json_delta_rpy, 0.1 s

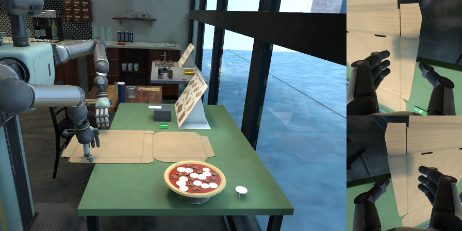R 370 -171 849, 11 32 -94, -5 95 32, 65, tips 0 -43 145, 23 40 147, 0 40 147, -23 40 147. L 372 148 849, 11 -33 -94, 5 94 -33, 65, tips 0 43 145, 23 -40 147, 0 -40 147, -23 -40 147. Base. Camera 656 -1282 1459, 6 93 -36, 100 -5 4

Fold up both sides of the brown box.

{"right": {"position": {"x": -2.1, "y": -1.3, "z": 0.3}, "rotation": {"roll": 0.8, "pitch": -0.5, "yaw": 0.2}}, "left": {"position": {"x": -2.5, "y": 1.5, "z": -0.4}, "rotation": {"roll": -0.5, "pitch": -0.2, "yaw": -0.2}}}
